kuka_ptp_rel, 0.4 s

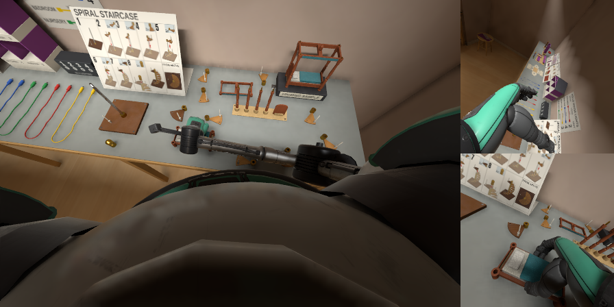R joints 26 8 -72 94 -11 -81 96, 381 104 48, 8 25 -96, 96 -30 1, 56, tips 15 9 124, 23 80 126, 6 80 125, -10 43 56, -22 42 51. L joints 19 123 22 115 84 -89 153, 410 406 686, 89 0 -45, 13 -95 27, 96, tips 15 12 123, 21 -106 124, 4 -106 125, -13 -107 122, -28 -104 102. Torso joints 419. Base. Head -8 68. Camera 59 -8 603, 37 -5 -93, -14 -99 0

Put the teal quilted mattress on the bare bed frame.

R: GRIP(64.6)
R: SET_thumb({thumb_x -0.2, thumb_y -7.4, thumb_z 0.0})
R: SET_index({index_x -0.2, index_y 7.5, index_z 0.1})
R: SET_middle({middle_x 0.0, middle_y 7.6, middle_z 0.0})
